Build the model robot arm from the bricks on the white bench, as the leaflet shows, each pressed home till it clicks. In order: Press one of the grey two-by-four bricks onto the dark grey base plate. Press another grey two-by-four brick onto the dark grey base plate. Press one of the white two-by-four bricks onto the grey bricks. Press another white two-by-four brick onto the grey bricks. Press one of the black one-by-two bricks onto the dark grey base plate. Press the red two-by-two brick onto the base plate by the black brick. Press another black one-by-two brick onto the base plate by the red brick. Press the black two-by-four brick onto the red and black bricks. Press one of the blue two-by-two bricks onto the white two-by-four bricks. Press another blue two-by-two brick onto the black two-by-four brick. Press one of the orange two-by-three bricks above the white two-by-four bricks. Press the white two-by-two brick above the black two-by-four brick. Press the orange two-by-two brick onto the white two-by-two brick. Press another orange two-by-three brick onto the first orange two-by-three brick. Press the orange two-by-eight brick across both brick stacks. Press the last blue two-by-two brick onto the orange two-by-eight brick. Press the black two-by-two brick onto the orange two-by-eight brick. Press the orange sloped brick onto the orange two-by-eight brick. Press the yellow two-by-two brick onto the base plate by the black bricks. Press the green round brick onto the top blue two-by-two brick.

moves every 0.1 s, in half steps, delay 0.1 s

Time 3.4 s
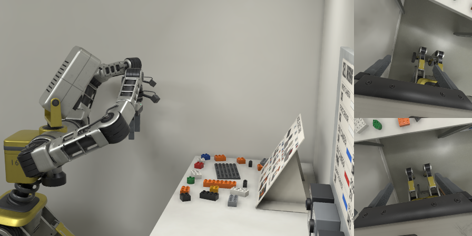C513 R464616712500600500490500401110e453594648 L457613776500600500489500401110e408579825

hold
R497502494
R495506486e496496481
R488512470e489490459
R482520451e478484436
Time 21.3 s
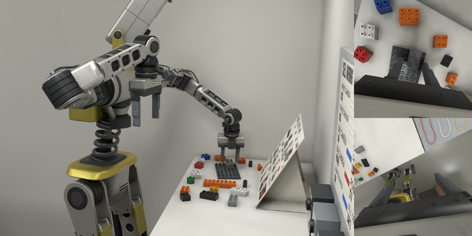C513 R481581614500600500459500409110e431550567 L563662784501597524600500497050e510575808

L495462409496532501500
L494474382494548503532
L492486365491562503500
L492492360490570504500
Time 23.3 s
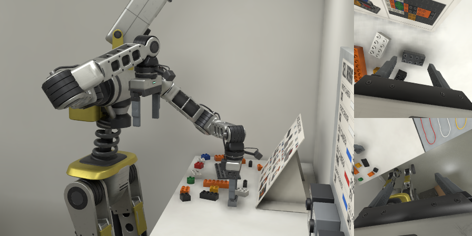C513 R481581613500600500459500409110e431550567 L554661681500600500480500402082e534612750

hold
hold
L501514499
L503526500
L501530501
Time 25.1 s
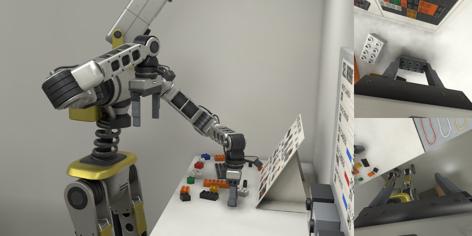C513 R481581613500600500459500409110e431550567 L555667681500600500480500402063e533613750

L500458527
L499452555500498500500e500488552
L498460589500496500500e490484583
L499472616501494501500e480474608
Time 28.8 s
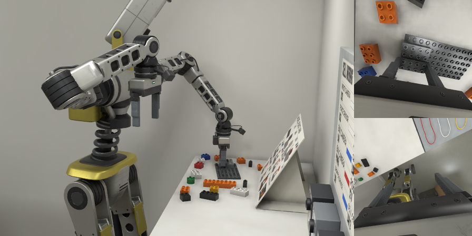C513 R480581613500600500459500409110e431550567 L555667786500600500499500400063e510560808

L499536501
hold
hold
L499514501
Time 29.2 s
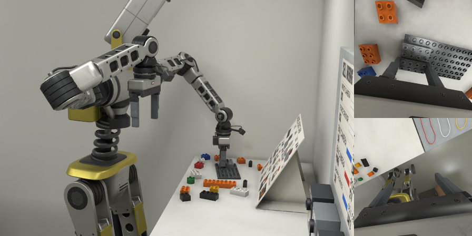C513 R480582613500600500459500409110e431550567 L555667786500600500498500400063e511560808

L499496501
L499494501
hold
hold
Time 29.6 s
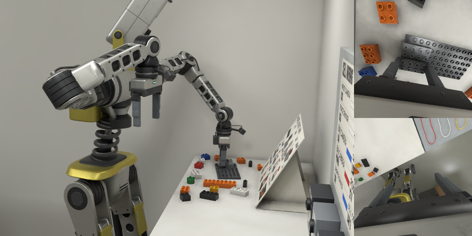C513 R481581613500600500459500409110e431550567 L555666786500600500499500400063e510559808

hold
L500502500
L500506500
L500514500
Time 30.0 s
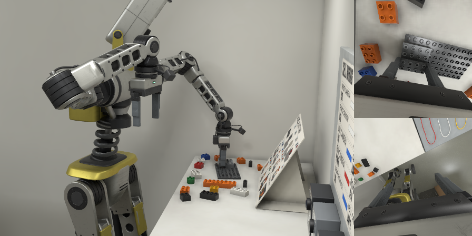C513 R481581613500600500459500409110e431550567 L555667786500600500499500400063e510559808

L500520500
L499528501
L499534501
L499536501
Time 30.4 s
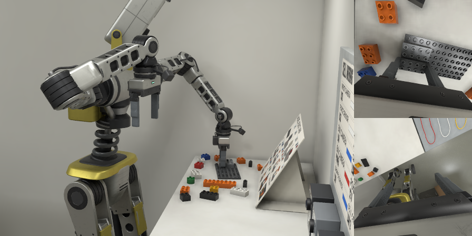C513 R480581613500600500459500409110e431550567 L555667786500600500498500400063e511560808

hold
hold
L499516501
L499498501
L500494500
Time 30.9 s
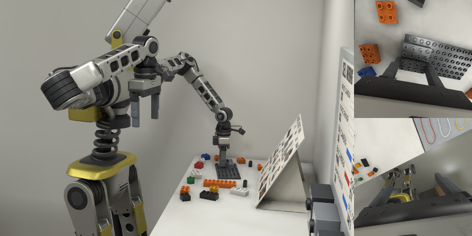C513 R481581614500600500459500409110e431551567 L555667787500600500499500400063e511559808

L500494500
hold
hold
L501504501
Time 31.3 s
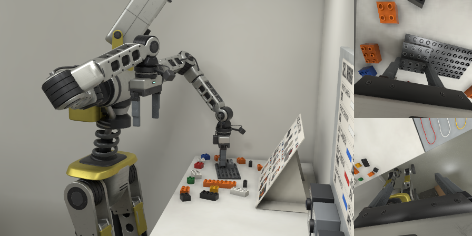C513 R481581613500600500459500409110e431550567 L555666786500600500499500400063e510559808

L500506500
L499514499
L500520500
L500528500
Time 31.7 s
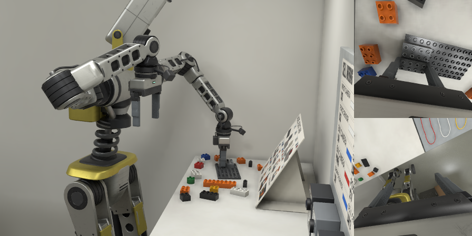C513 R480581613500600500459500409110e431550567 L555667786500600500499500400063e511560808

L500536500
hold
hold
hold
L499516501
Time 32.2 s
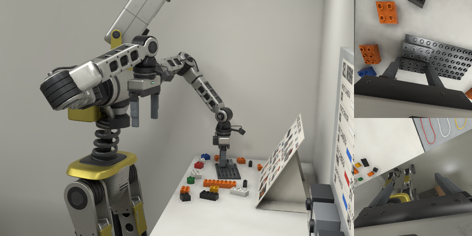C513 R480582613500600500459500409110e431550567 L555667786500600500498500400063e511560808

L500498500
L500494500
hold
hold
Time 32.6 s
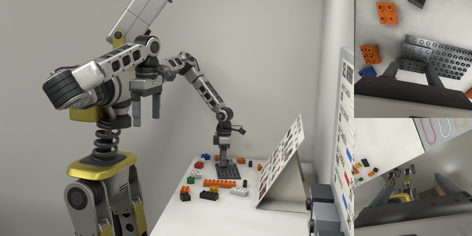C513 R481581614500600500459500409110e431550567 L555666786499600500499500400063e511559808

L501500499
L501504499
L500506500
L499512501
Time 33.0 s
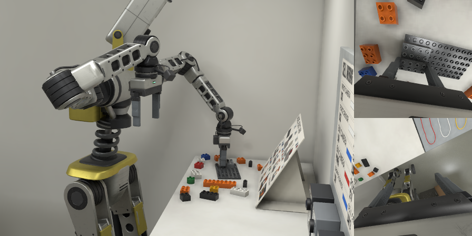C513 R481581613500600500459500409110e431550567 L555667786500600500499500400063e511559808

L499520501
L499526499
L499532499
L497532500
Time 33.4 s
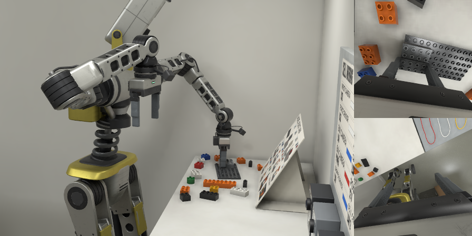C513 R480581613500600500459500409110e431550567 L555668786500600500499500400063e511561808

hold
hold
hold
L499514501
L500502500
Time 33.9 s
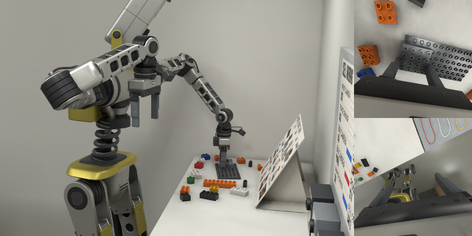C513 R480582613500600500459500409110e431550567 L555668786500600500499500400063e511561808

L500500500
L499500499500500500519
hold
hold
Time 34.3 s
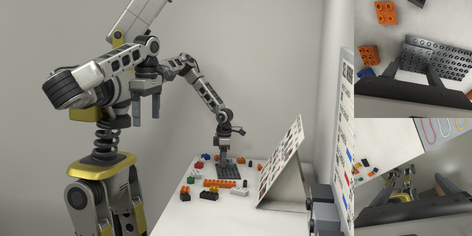C513 R481581613500600500459500409110e431550567 L555668786500600500499500400082e511560808

hold
hold
hold
L500490500
L500476497
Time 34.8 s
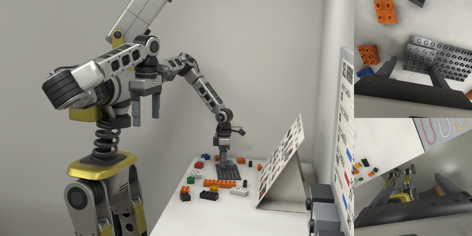C513 R481581614500600500459500409110e431550567 L555666786500600500498500400082e511560808

L504458480500502500500
L506450459500506500500
L508456427500512500500
L509468398500518500468
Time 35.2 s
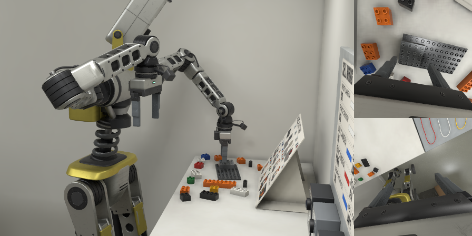C513 R481581613500600500459500409110e431550567 L556658777500600500494500400082e510556808

L513482379500524500500
L515492372500528500500
L513496370499532501500
L512496369499534501500e543622444
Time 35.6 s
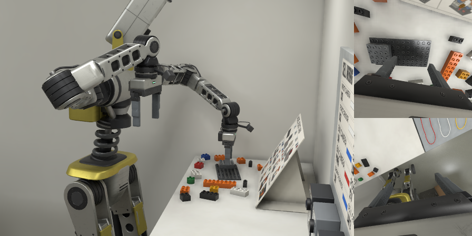C513 R481581614500600500459500409110e431550567 L559655751500600500474500404082e515579804

L512496369500532500500
L513496370501532499500
L513498373500528500500
L511502380500524500500
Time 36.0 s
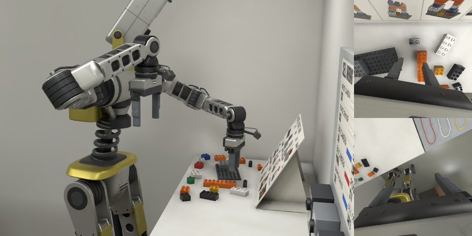C513 R481581613500600500459500409110e431550567 L562654723500600500452500412050e526599786

L511510400500518500500
L507520422500512500500
L503528451499506499500
L502532470
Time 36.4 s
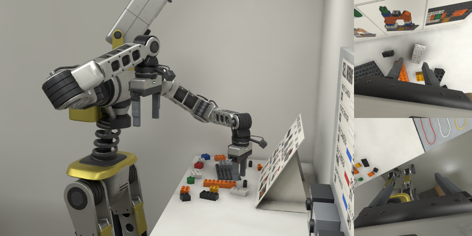C513 R481581613500600500459500409110e431550567 L563658705500600500444500417050e532606771

L502528487
L500518497
L499510501
hold
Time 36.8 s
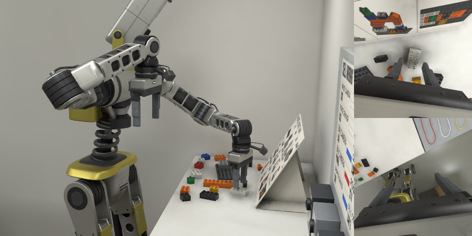C513 R481581613500600500459500409110e431550567 L563661704500600500444500417050e532607769

hold
hold
L500512500
L500526500
L499530499
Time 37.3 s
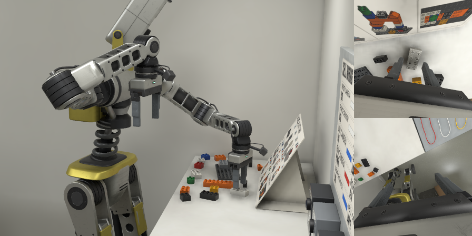C513 R481581613500600500459500409110e431550567 L563663704500600500444500417050e531608769

L500526500
L500518500
L500510500
L500504500
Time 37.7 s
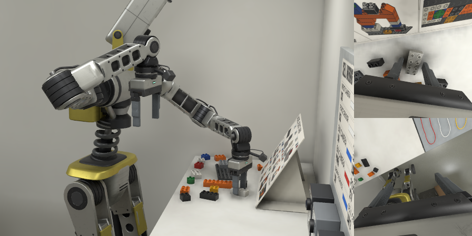C513 R481581613500600500459500409110e431550567 L563668704500600500444500417050e530609769

hold
hold
L500500500500500500470
hold
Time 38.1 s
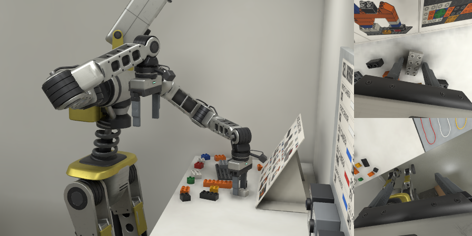C513 R481581613500600500459500409110e431550567 L563669704500600500444500417045e530609769

hold
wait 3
L500490500
L498476504
L498460524500496500500
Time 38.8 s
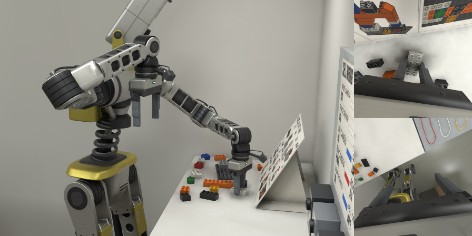C513 R481581613500600500459500409110e431550567 L563667704500600500444500417031e531608769

L500452550501494501500
L496454581501488501500e479468569
L493462607500482500500
L493472621500476500500
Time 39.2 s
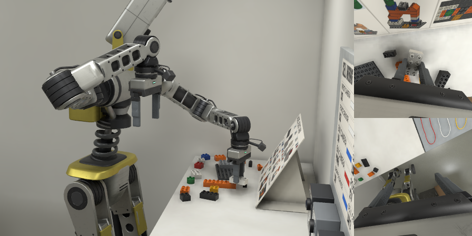C513 R481581613500600500459500409110e431550567 L562658717500600500450500414031e527601784

L494480629500472503500
L492488630500468503500
L492492630500468500500
L492492630501468499500
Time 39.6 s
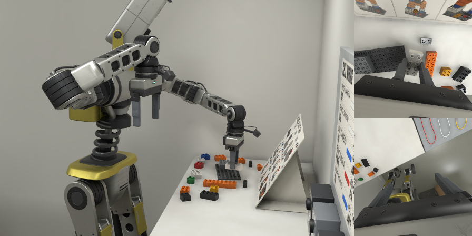C513 R481581613500600500459500409110e431550567 L561654745500600500469500405031e517581803

L492492630500470500500
L495494627501472501500
L496496622501476501500
L496506602500484500500
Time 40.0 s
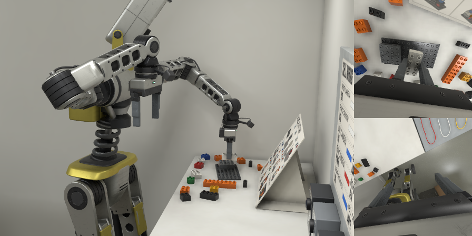C513 R481581613500600500459500409110e431550567 L560653775499600500492500400031e510557808

L496518581501490499500
L497528552501494499500
L498532530
L498528513
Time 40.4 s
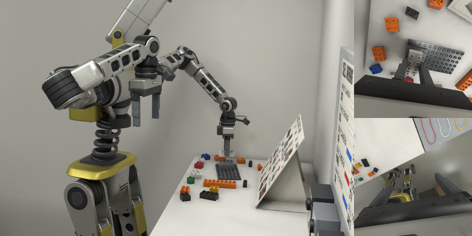C513 R481581613500600500459500409110e431550567 L559658787500600500498500400031e510554808

L498518504
hold
L500502500
hold
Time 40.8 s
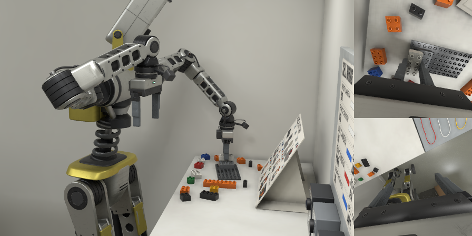C513 R481581613500600500459500409110e431550567 L559660788500600500497500400031e510556808

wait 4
L500502500
L501504499
L501506499
L500506500
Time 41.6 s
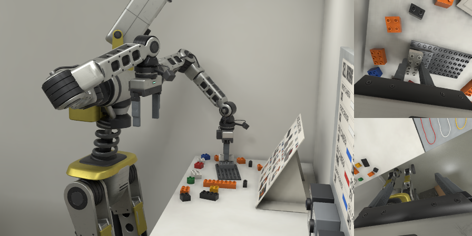C513 R481581613500600500459500409110e431550567 L559661788500600500497500400031e510557808

L500512500
L500520500
L500528500
L499536501
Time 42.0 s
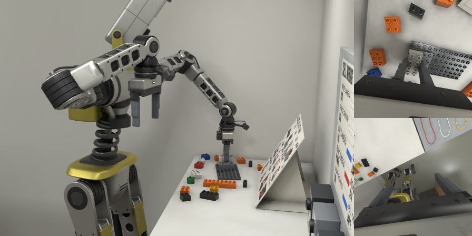C513 R480581613500600500459500409110e431550567 L559662788500600501497501400031e510558808

hold
L499534501
hold
hold
L499518501
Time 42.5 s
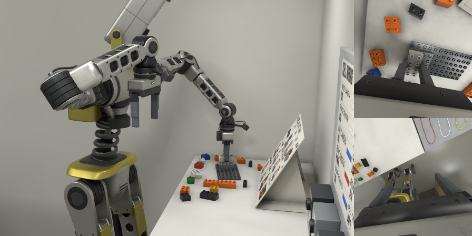C513 R480582613500600500459500409110e431550567 L559662788500600500498500400031e511559808

L500504500500500500500
L500500500
L500500500500500500519
hold
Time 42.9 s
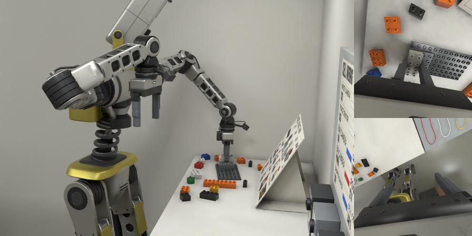C513 R481581614500600500459500409110e431550567 L559662788500600500498500400031e510558808

hold
hold
hold
hold
L500494500
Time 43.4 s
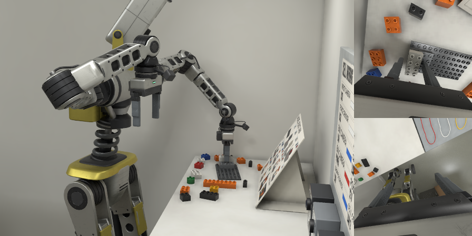C513 R481581613500600500459500409110e431550567 L559662788500600500498500400050e510557808

L500486500
L500476500
L500472500
L500476500
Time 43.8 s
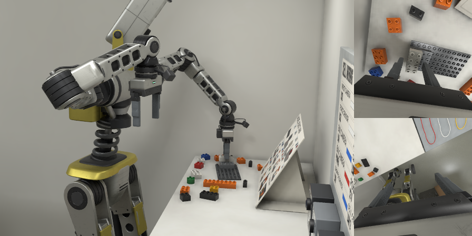C513 R481581613500600500459500409110e431550567 L559658788501600500497500400050e510554808

L500484500
L500496500
L503502500
L501504501499500501460
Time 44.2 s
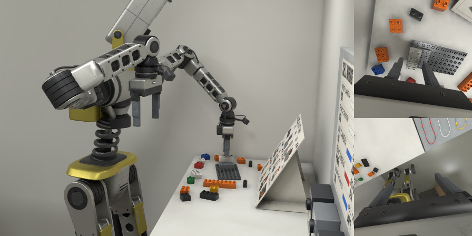C513 R481581613500600500459500409110e431550567 L559656788500600500497500400050e509552808

L501502501499500501460
L500502500500500500462
hold
hold
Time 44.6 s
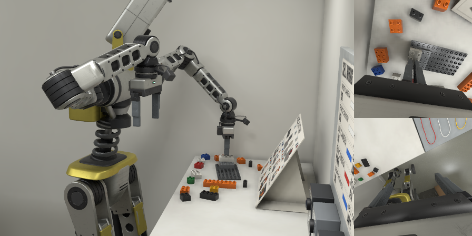C513 R481581613500600500459500409110e431550567 L559656788500600500498500400005e510553808

L500506500
L500512500
L500520500
L500526500
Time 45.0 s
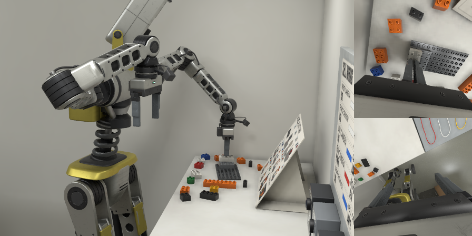C513 R480581613500600500459500409110e431550567 L559658788500600500498500400005e510554808

L500534500
L499540501
L499536501
hold
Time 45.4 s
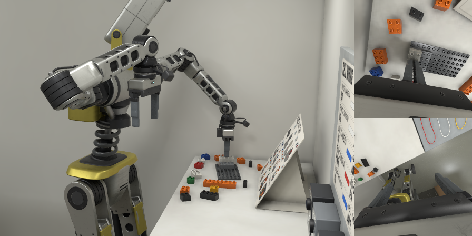C513 R480581613500600500459500409110e431550567 L560659788501600500498500400004e510556808

hold
L499518501
L499502501
L499490501
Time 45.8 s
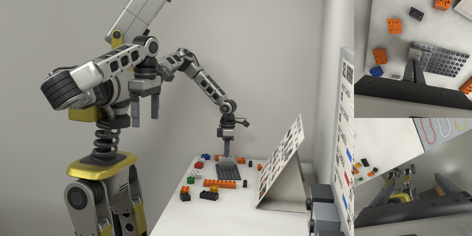C513 R481582613500600500459500409110e431550567 L560659788500600500498500400004e510555808

L500484500
L499486499
L500494500
hold
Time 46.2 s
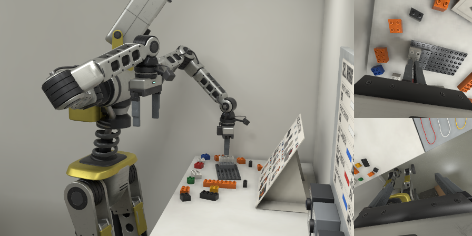C513 R481581613500600500459500409110e431550567 L559656788500600500497500400005e510553808

hold
L499490499
L496480496
L486468485
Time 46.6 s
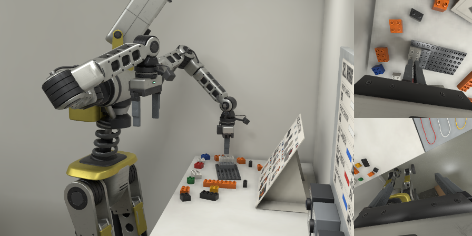C513 R481581613500600500459500409110e431550567 L559653787500600500498500400005e509551808

L471464472
L451472450500494500500
L433488434500490500540
L419502422500486500540
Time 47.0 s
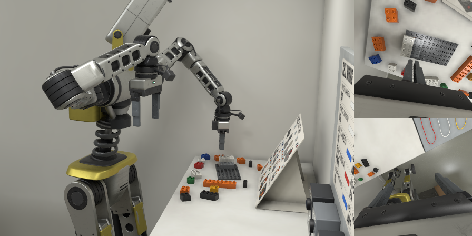C513 R481581613500600500459500409110e431550567 L549648778500600500501500400006e507542806

L414510416500482500540
L417518419499482501540
L425524425499484501536
L440532441500488500500
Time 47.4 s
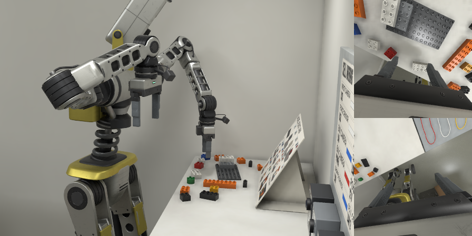C513 R481581613500600500459500409110e431550567 L532652761500600500513500401082e509545807

L458536457500492500500
L473538474
L485536487
L496528496
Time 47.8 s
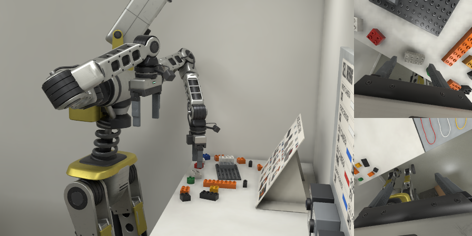C513 R481581613500600500459500409110e431550567 L525659754500600500517500401082e511558808

L499518499
hold
L499502501
hold
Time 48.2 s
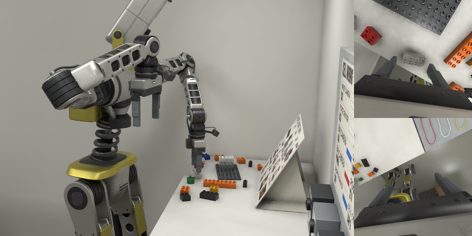C513 R481581613500600500459500409110e431550567 L525662754500600500517500401082e511560808

hold
L500514497
L499526496500498500500
L497530497
